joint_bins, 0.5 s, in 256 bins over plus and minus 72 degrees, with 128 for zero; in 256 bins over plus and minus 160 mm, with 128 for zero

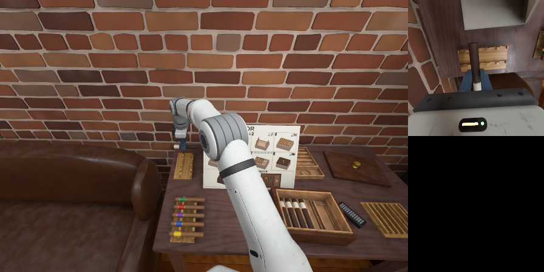R joints -41 52 61 0 68 116, 584 457 123, 0 -1 -100, -96 -27 0, 19. Torso joints 445. Base. Camera 6 175 707, 74 22 -64, 29 -96 0

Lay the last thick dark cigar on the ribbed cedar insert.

120 103 177 128 105 137 29 128 128 128 128
